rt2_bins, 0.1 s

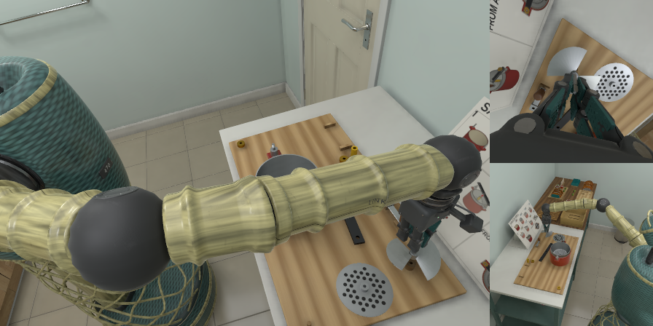R 969 -146 119, 0 0 -100, -82 -58 0, 9. Camera 757 -513 747, -21 67 -72, 98 13 -16

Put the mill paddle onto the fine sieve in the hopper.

0 117 134 142 128 128 128 255
